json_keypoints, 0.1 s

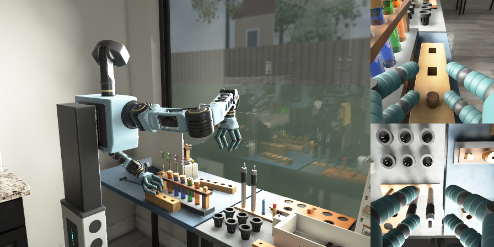R 383 -419 340, 0 1 -100, 0 100 1, 28, tips 18 -23 131, 19 22 131, -19 22 131, -19 -22 131. L 268 -59 76, 0 -95 -31, -100 0 0, 28, tips 19 22 131, 19 -22 131, -19 -22 131, -19 21 131. Base. Camera -636 -1184 673, 69 70 -18, 71 -71 -2
{"right": {"points": [382.9, -419.7, 459.7, 382.9, -443.1, 339.5, 382.8, -394.8, 339.8], "thumb": [18.3, -22.5, 131.2], "index": [18.6, 21.9, 131.2], "middle": [-18.6, 21.7, 130.9], "ring": [-18.6, -22.3, 131.0]}, "left": {"points": [268.0, 55.0, 112.8, 244.5, -59.1, 75.6, 292.0, -59.0, 75.4], "thumb": [18.6, 22.1, 131.0], "index": [18.6, -21.7, 130.9], "middle": [-18.6, -22.0, 131.0], "ring": [-18.6, 21.4, 130.8]}, "base": [0.0, 0.0, 0.000]}

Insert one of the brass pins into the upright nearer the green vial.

{"right": {"points": [383.0, -419.4, 459.7, 383.1, -443.2, 339.5, 382.9, -394.5, 339.8], "thumb": [18.1, -22.7, 131.2], "index": [18.6, 22.0, 131.1], "middle": [-18.6, 22.2, 130.8], "ring": [-18.6, -22.9, 131.1]}, "left": {"points": [267.8, 55.1, 112.6, 251.1, -59.0, 75.3, 285.2, -58.9, 75.1], "thumb": [18.6, 12.1, 131.1], "index": [18.6, -16.7, 130.9], "middle": [-18.6, -12.0, 131.0], "ring": [-18.6, 12.4, 130.8]}}
